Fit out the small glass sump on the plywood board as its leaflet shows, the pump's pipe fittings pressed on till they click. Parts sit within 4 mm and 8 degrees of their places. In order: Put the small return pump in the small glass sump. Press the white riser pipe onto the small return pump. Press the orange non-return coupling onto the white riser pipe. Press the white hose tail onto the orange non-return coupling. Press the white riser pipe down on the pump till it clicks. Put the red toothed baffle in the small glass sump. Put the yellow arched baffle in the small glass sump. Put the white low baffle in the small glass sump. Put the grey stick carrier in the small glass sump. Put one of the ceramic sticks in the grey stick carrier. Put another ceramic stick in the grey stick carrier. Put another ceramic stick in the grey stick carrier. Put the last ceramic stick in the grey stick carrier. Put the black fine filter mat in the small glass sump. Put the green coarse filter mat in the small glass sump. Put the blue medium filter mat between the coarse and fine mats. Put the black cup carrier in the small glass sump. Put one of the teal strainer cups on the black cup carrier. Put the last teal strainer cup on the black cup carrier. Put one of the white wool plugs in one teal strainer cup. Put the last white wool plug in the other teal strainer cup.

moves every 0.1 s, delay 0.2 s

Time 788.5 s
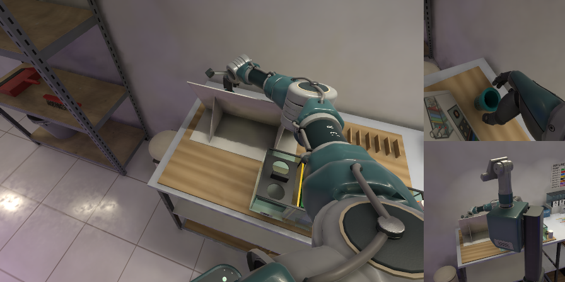C555 R520659427501600500492500600073t515503624i524590625m507590625r490541566l478539560e553583330 E472554

hold
Rt500504500i500496500m499497500
Rt500506500i500494500m499495500
Rt500506500i500494500m500495500
Rt500505500i500495500m500495500
Rt500505500i500495500m500495500
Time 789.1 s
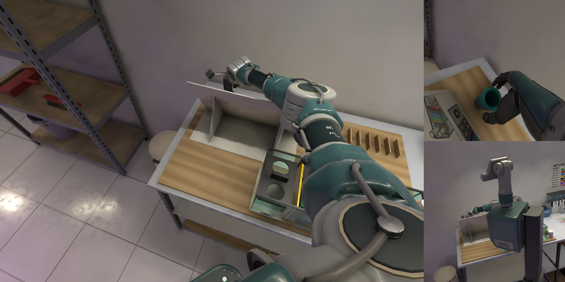C555 R520659427501600500492500600064t515507624i524585625m506587625r490541566l478539560e553584330 E472554

Rt500505500i500495500m500495500
Rt500504500i500495500m500495500
Rt500499500i500500501m500495500
Rt500504500i500499500m500499500
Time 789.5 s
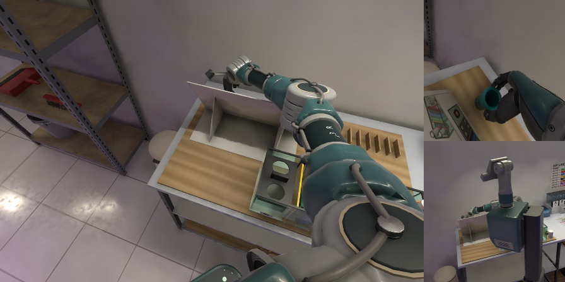C555 R520659427501600500492500600055t515511624i524580625m506581625r490541566l478539560e553584330 E472554

Rt501510500i499497500m500499500r500500498l501500498
Rt501514499i499494499m500497499r500500497
Rt501512499m500495499l501500497
Rt500512499i500493499m500493499r500500497
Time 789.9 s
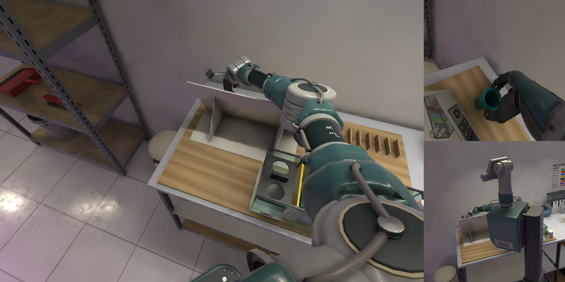C555 R520659427501600500492500600053t515513625i524580626m506581625r490541564l479539558e553584330 E472554

Rr500500497l500500498
Rm500494499r500500497l500500498
R499498498
R499493498r500500497l500501498
R500486498
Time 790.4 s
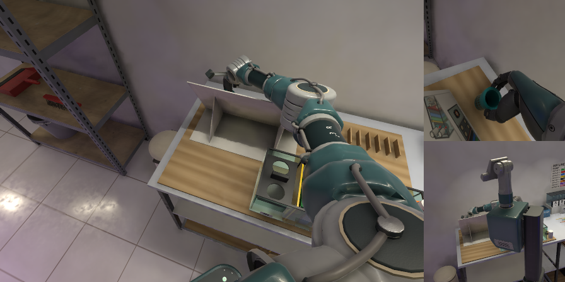C555 R520659427501600500492500600052t515513625i524579625m506580625r490540561l479540555e553584330 E472554

R501476497501501500500t501512499r500501497l500501498
R500468497500503500500
R499459497500507500500
R499453498500510500500r499501499l500501499
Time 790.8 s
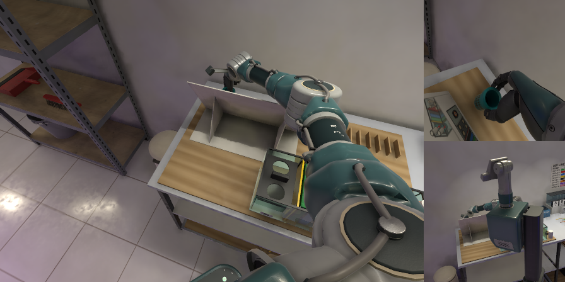C555 R521652427501600500493500600052t515513625i524579625m506580625r491541557l479541553e558580330 E472554

R500457498500510500500e506481503
R500466498500508500500e502485503
R499475498500505500500r500502499l500500499e499490503
R500482498500503500500e499494502
